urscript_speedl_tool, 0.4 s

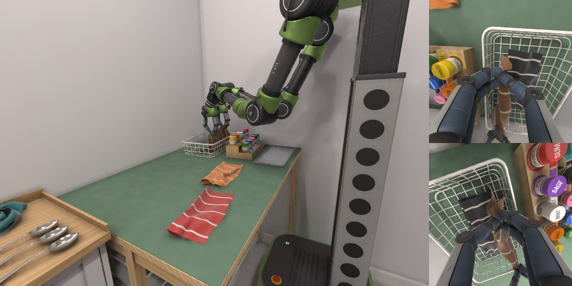R 54 212 1263, 13 99 -7, 76 -14 -64, 0, tips 0 -8 146, 12 5 148, -12 5 147. L -23 215 1111, 8 100 -4, -87 9 48, 0, tips 0 6 146, 12 -6 147, -12 -6 147. Base. Camera 1127, -1 25 97, 100 4 0

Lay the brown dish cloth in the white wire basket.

speedl(in_tool([-0.016, -0.072, 0.068, -0.05, 0.01, 0.00]), a=5) # right
rq_move(255) # right
set_thumb([0.000, 0.000, 0.000]) # right
set_index([0.000, 0.000, 0.000]) # right
set_middle([0.000, 0.000, 0.000]) # right
speedl(in_tool([0.003, 0.079, 0.069, -0.01, 0.00, 0.00]), a=5) # left
rq_move(255) # left
set_thumb([0.000, 0.000, 0.000]) # left
set_index([0.000, 0.000, 0.000]) # left
set_middle([0.000, 0.000, 0.000]) # left
set_base([0.000, 0.000, 0.000])
